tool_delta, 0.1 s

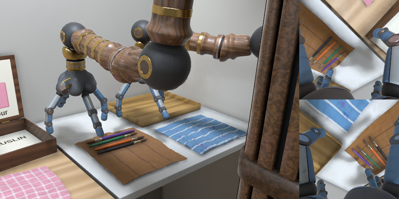R -20 419 1126, 0 100 0, -79 0 -61, 169, tips 0 -94 179, 144 0 159, 0 94 179, -145 0 159. L -221 419 972, 0 100 0, -79 0 -61, 170, tips 0 95 179, 145 0 158, 0 -94 179, -146 0 157. Camera 516, 1 32 95, 100 -3 0

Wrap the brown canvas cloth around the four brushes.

R499503503500500500485t500505500i502500499m500488500r498500499 L499497502500500500486t500495500i500500500m500511500r501500500
